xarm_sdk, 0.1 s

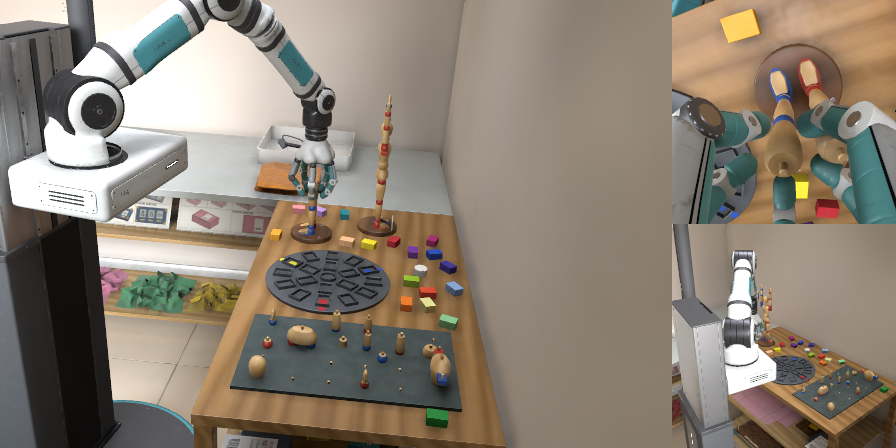R 370 529 141, 0 0 -100, 88 47 0, 42, tips 0 -29 146, 27 -9 146, 17 23 146, -16 23 146, -28 -9 146. Base. Camera 809 -1038 790, -21 89 -41, 96 26 6
arm.set_servo_cartesian([369.8, 529.2, 141.0, -179.9, 0.2, 118.1])
arm.set_gripper_position(223)
arm.move_thumb(0.0, -29.2, 146.0)
arm.move_index(27.4, -9.2, 146.4)
arm.move_middle(16.8, 23.4, 145.8)
arm.move_ring(-16.4, 23.0, 146.4)
arm.move_little(-27.7, -8.6, 146.3)
base.move(0.0, 0.0, 0.0)

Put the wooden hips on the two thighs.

arm.set_servo_cartesian([369.7, 528.9, 140.8, -179.9, 0.2, 118.1])
arm.set_gripper_position(340)
arm.move_thumb(0.0, -40.8, 146.5)
arm.move_index(38.4, -12.1, 146.3)
arm.move_middle(24.3, 32.8, 146.2)
arm.move_ring(-23.9, 33.0, 146.3)
arm.move_little(-38.6, -12.6, 146.2)
base.move(-0.1, -0.1, 0.0)
